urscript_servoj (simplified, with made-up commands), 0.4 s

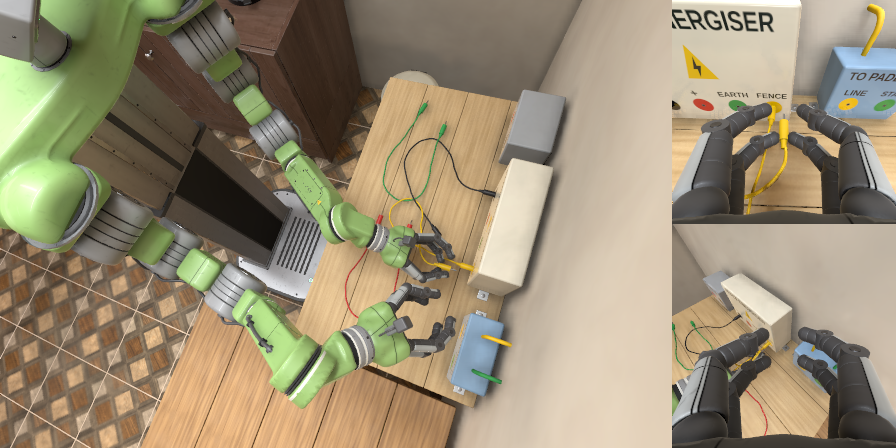R joints 13 6 63 67 84 -119 94, 642 -147 1152, 58 58 -58, 71 -71 0, 31, tips 18 -24 147, 18 24 146, -18 24 146, -18 -24 146. L joints -35 -14 51 66 -24 -62 151, 631 -26 945, 89 1 -45, 1 -100 0, 27, tips 18 21 146, 18 -21 146, -18 -12 145, -18 12 145. Torso joints 712. Base. Camera 629 -198 1847, -28 20 -94, 92 34 -20
right: servoj([0.2229, 0.0995, 1.1034, 1.1695, 1.4701, -2.0706, 1.6364])
right: rq_move(191)
right: set_thumb([0.018, -0.024, 0.147])
right: set_index([0.018, 0.024, 0.146])
right: set_middle([-0.018, 0.024, 0.146])
right: set_ring([-0.018, -0.024, 0.146])
left: servoj([-0.6059, -0.2399, 0.8895, 1.1577, -0.4119, -1.0788, 2.6401])
left: rq_move(201)
left: set_thumb([0.018, 0.021, 0.146])
left: set_index([0.018, -0.021, 0.146])
left: set_middle([-0.018, -0.012, 0.145])
left: set_ring([-0.018, 0.012, 0.145])
set_torso([0.712])
set_base([0.000, 0.000, 0.0000])

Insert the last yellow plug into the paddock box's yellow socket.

right: servoj([0.2236, 0.0995, 1.1033, 1.1693, 1.4716, -2.0707, 1.6359])
right: rq_move(190)
left: servoj([-0.7431, 0.0144, 0.7500, 0.9560, -0.5328, -1.0854, 2.8133])
left: rq_move(202)
left: set_index([0.018, -0.022, 0.146])
left: set_middle([-0.018, 0.000, 0.139])
left: set_ring([-0.019, 0.000, 0.140])
set_base([0.000, 0.000, 0.0003])
